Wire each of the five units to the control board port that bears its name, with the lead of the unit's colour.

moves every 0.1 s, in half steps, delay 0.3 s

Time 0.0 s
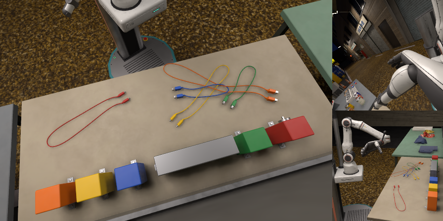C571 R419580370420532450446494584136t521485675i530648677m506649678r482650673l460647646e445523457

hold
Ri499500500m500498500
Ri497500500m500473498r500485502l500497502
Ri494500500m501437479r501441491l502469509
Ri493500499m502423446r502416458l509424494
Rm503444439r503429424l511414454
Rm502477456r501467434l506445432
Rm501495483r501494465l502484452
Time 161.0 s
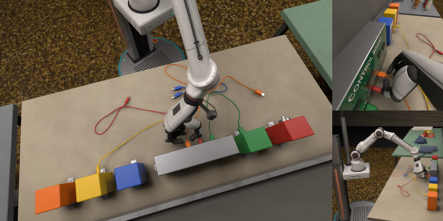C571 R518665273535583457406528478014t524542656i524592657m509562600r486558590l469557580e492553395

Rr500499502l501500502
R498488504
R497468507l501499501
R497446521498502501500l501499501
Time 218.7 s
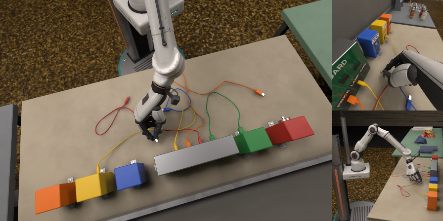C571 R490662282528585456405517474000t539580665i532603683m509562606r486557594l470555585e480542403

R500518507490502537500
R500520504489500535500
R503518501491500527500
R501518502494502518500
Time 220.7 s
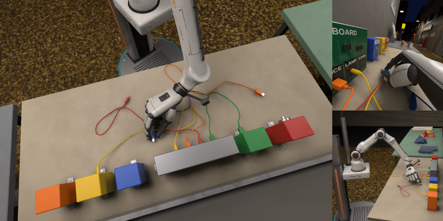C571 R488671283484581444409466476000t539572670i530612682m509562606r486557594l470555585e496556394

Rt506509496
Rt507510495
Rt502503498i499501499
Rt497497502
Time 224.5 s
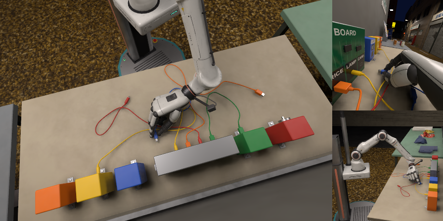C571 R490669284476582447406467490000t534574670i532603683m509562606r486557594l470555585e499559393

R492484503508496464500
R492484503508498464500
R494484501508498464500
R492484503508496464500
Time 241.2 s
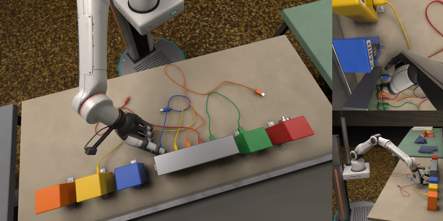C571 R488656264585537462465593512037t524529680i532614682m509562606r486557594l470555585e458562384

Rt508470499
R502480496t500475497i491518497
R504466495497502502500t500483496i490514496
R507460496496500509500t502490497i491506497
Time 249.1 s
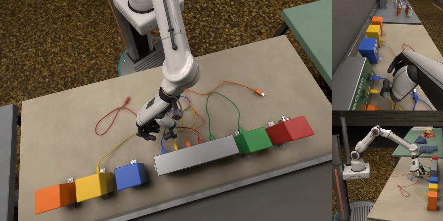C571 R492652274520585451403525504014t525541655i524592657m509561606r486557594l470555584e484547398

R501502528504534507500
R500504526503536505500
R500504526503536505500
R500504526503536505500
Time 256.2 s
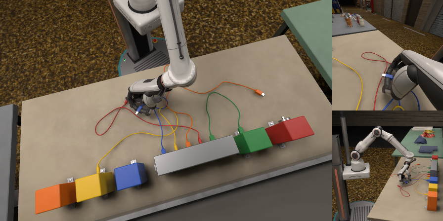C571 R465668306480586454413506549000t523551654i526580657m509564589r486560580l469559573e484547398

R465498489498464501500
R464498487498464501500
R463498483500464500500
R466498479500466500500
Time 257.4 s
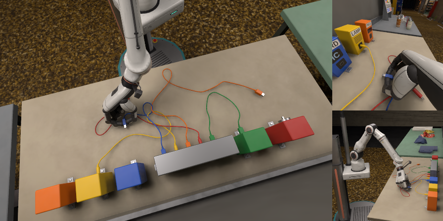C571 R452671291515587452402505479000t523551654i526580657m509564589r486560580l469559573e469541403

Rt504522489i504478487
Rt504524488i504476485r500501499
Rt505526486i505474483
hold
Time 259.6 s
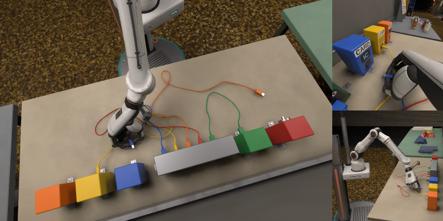C571 R461672270520587455406505467000t523551654i527580657m509564588r486561579l468560572e471550393

Rt505520490i504479487m500500499
Rt504516492i504483490
Rt501506498i501494497m500500501
Rt499499500i498501500
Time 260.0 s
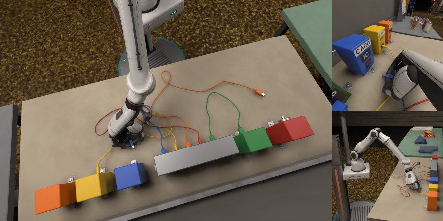C571 R461672270520586454406505467000t523551654i526580657m509565587r486562578l468560571e471550393

Rt499498500i494502500
Rt500498500i498502500
Rt500498500i499503500
Rt501495500i499508500m500499502r500499502l500499502
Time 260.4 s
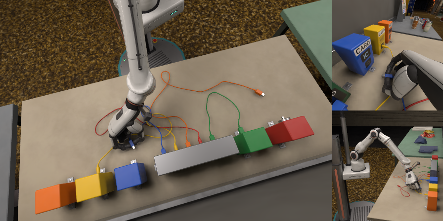C571 R461672270520586454406505467002t522550654i527581658m509564588r486562578l468560571e471550393

Rt501489502i498513500m500498509r500496505l501497504
Rt501490501i498513500m500497510r500496509l501497508
Rt501495501i498510500m500498511r500498506l501498504
Rt501499499i499506500m500500508r500499503l501499507
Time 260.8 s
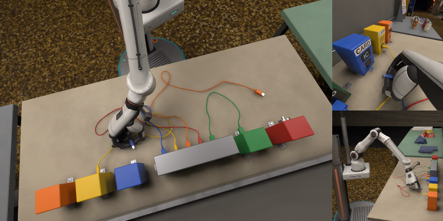C571 R461672270520586454406505467007t523546654i526585656m509564589r486561579l468559572e471550393

Rm500501506r500498505l501499506
Rt500503499m499501504r500499507l501499506
Ri500498501
R499498503i500497501m500500501
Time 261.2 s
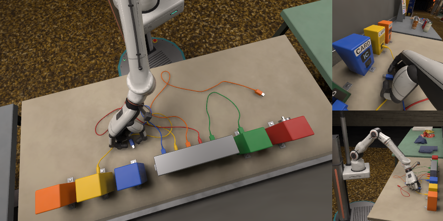C571 R461672270520586454406505467019t524539655i524596655m509562603r486558587l469556580e471550393

R498484504
R500468507500502500500t500502499i500498499l500500499
R494454518498510501500t501511496i502490496m500500496r500501497l500501497
R492454529499516503500t502519493i503483492m500499495r500500496l501501496
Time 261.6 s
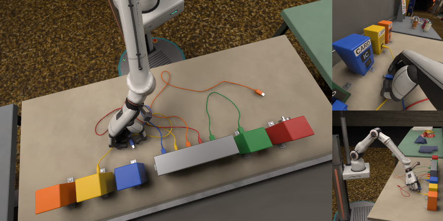C571 R461672270520586454406505467016t524541654i524594656m509562605r486557593l470555585e471550393

R491466531500518504500t500499501i500499501m500500501r500500501l501500501
R494476528499518506500t499490504i498507504l500500502
R496480524499514506500m500500503
R495486519500508504500i499504502m500500501l500500501
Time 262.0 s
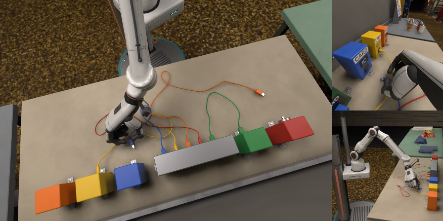C571 R459664273516586452404504474001t525551651i526585652m509562602r486557591l470556582e472546398

R496490512501504502500
hold
hold
hold
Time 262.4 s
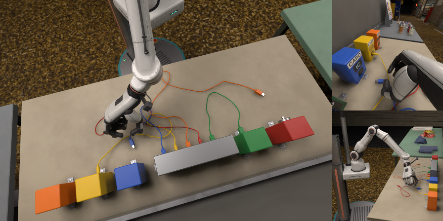C571 R458660278508586450401500484013t524542655i524591656m509562605r486557594l469556584e473543400

Rt509511507i504492503
Rt508513507i503498504
Rt508519502i503503504
Rt506525496i502509505
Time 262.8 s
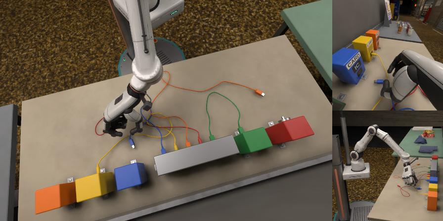C571 R457660278508587451401500485014t524542655i524592657m509562605r486557594l470556585e473543401

Rt505526494i502508504
Rt504522495i502505504
Rt502512498i501504503
Rt501505501i500504503
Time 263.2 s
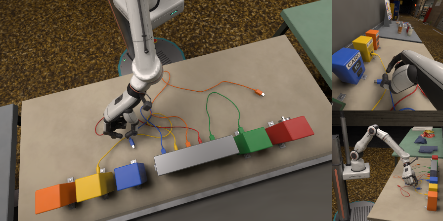C571 R457660278508587451401500485000t536571658i529596664m509562605r486557594l470556585e473543401

Rt500501503i500504503
Rt500499503i500504503
Rt500499503i500504503
Rt500498503i500504503
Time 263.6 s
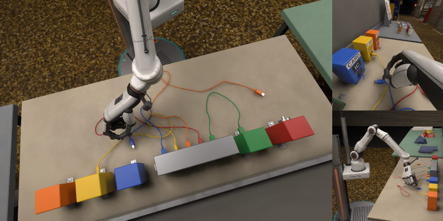C571 R457660278508587451401500485000t538583656i530600667m509562605r486557594l470556585e473543401

R501498502t499498503i499504503
R508500505499496506500t499498503i499505503
R514502508496490512500t499499503i500505503
R517506508493486516500t500499502i501506502
R518508510494484520500t500499502i501506502
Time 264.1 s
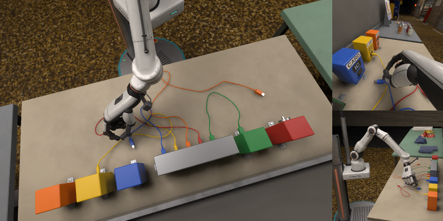C571 R458660278508587451401500484000t537580661i529607673m509562605r486557594l470556585e474543401

R518508510492482521500t500498502i500506502
R517508508492482521500t500498503i500505502
R515512505492482521500t500496504i500505501
R515518502492482521500t500495504i500506501
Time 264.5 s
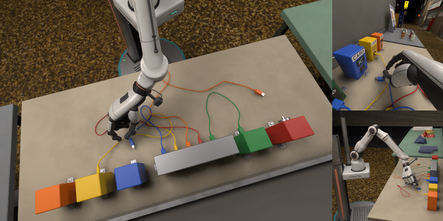C571 R461661280502586448404488475000t537579664i530614675m509562605r486557594l470556585e476543401

R512526497493486516500
R507532493496492509500
R505530492
R502522496
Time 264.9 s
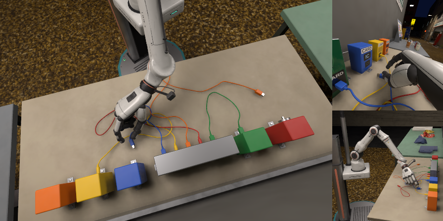C571 R464665280495582443413469462000t537574669i530623678m509562605r486557594l470556585e479547398

R498514501
R498508501
Rt499500500
R499502503500500500500t497498501
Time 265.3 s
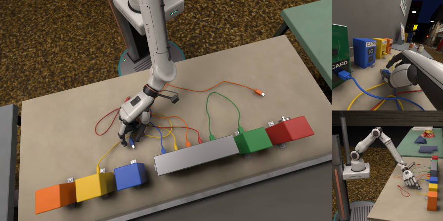C571 R465671278494582442415466460000t537573670i530624678m509562605r486557594l470556585e480550394

Rt497496502
Rt500494503
Rt500492503
R501502506
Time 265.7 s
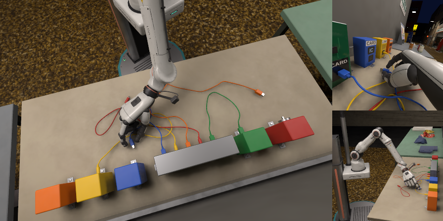C571 R465671278494581442415466460000t537575669i530624678m509562605r486557594l470556585e480551394

R504502510t500492503
Rt500493503
Rt500495503
Rt500497502
Rt500499502
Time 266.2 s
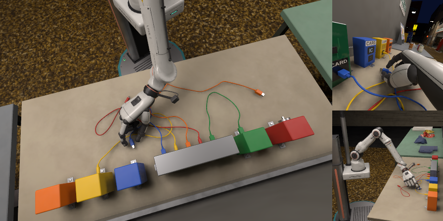C571 R466671279494581442415466461000t539572669i530624678m509562605r486557594l470556585e480551394

Rt501499501i500489500
Rt506499500i501487501
Rt507504496i503492502
Rt501509494i502492502
Rt494508496i501492502
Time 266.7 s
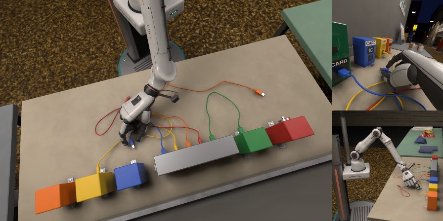C571 R466671279494581442415466461000t541573670i530618678m509562605r486557594l470556585e480551394

Rt492502500i500492502
Rt491498502i500492501
Rt490497502i500491501
Rt493497502
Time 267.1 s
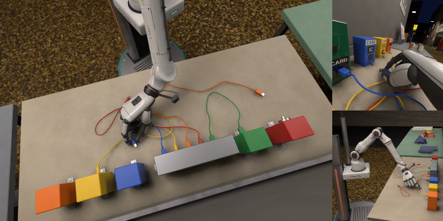C571 R466672279494581442415466460000t543580665i532609680m509562605r486557594l470556585e481551394

Rt499498501i500491500
Rt499500500i499488499
Rt500502499
hold
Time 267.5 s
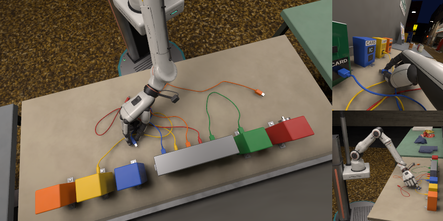C571 R466671279494581442415466461000t534577668i533606683m509562605r486557594l470556585e480551394

R502500503
R502482503502500499500
R499464503504500495500
R497462499509504485500
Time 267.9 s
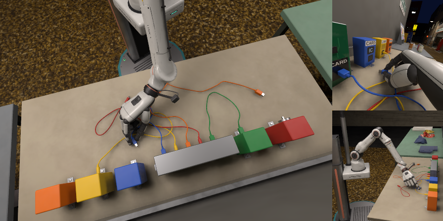C571 R465671279494581442415466461000t535576668i533604683m509562605r486557594l470556585e480551394

R496472500517506475500
R497478499523506472500
R497478499523508472500
R498480497521508473500
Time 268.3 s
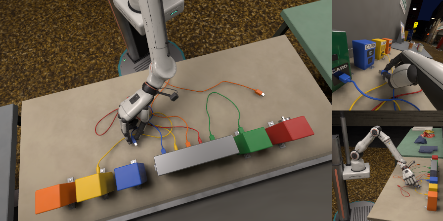C571 R466666280498583445413472461000t534574669i532602683m509562605r486557594l470556585e479546398

R498482497520508471500
R497486499518508468500
R496486500515508467500
R493486500512508467500
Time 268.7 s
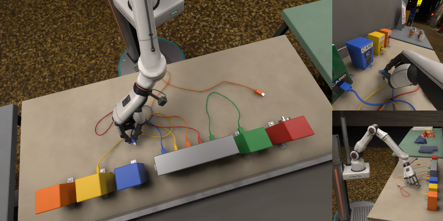C571 R466662279516590460407500464000t534574669i532602683m509562605r486557594l470556585e473542402

R493486500511506465500
R493488500510506463500
R491490501510506463500
R490492504508504464500
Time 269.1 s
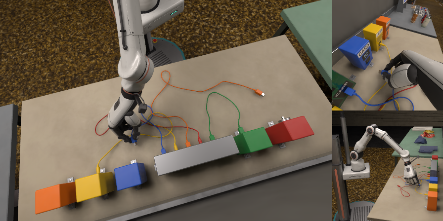C571 R467659279536587467408527471000t534574669i532602683m509562605r486557594l470556585e468542402

R490492504507504463500
R490494504507504463500
R489494502507504463500
R489494502507504463500
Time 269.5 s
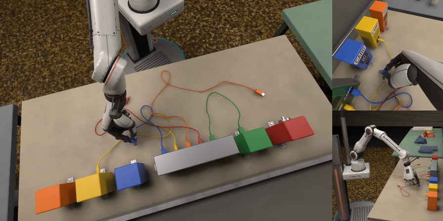C571 R466657279557577471418552477000t534574669i532602683m509562605r486557594l470556585e461543400

R490496504506504461500
R490496504506504461500
R489496502507504463500
R489496502505502466500
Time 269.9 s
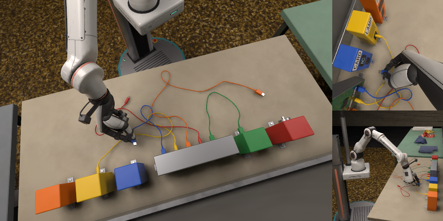C571 R465655278573562472432571482000t534574669i532602683m509562605r486557594l470556585e456546398

R490496504505502471500
R482494504505502481500
R475490501
R479492501
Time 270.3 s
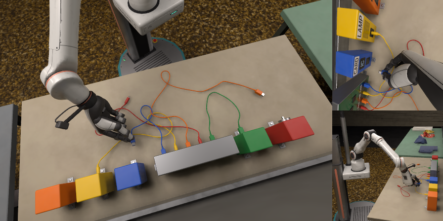C571 R463653278587540472456589488000t534574669i532602683m509562605r486557594l470556585e447553393

hold
hold
hold
hold
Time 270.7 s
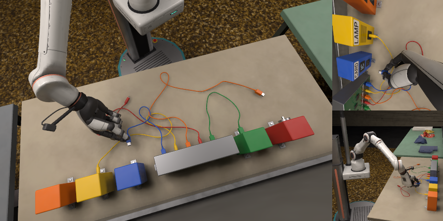C571 R459651277589535472461591489000t534574669i532602683m509562605r486557594l470556585e444554393

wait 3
R499506491503502501500
R500514477507502500500
R504518460513502502500
R506518449517504504500
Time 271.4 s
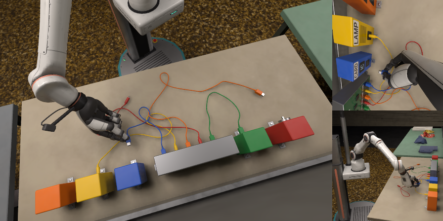C571 R459652276589535472461591490000t534574669i532602683m509562605r486557594l470556585e444555392

R509512450514502503500
R509504457507502500500
R509496469
R508496479
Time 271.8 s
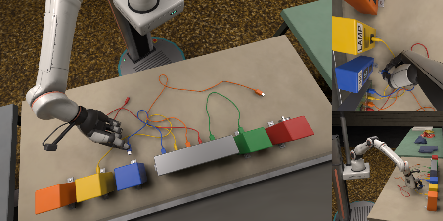C571 R460656266588540475459591501000t534574669i532602683m509562605r486557594l470556585e445569382

R504498491498500501500
hold
hold
R499496503
